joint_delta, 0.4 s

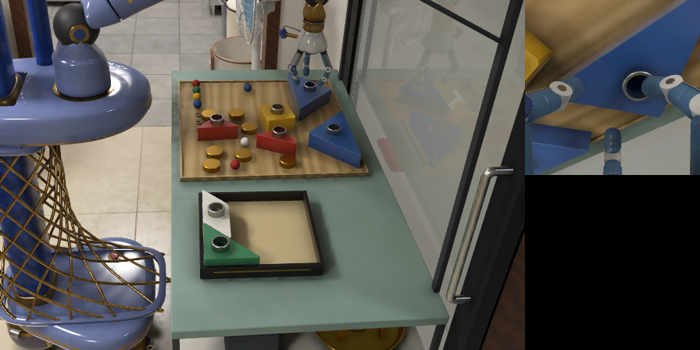R joints -14 62 -10 48 10 71 -21, 680 108 943, -1 0 -100, 89 45 -1, 61, tips 0 -39 147, 34 19 147, -33 20 147. Torso joints 585. Base. Camera 315 -1566 1796, 12 81 -58, 99 -11 5

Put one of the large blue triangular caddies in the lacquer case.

R491573505399502522526501t500500500i500500500m500500500 B500500500
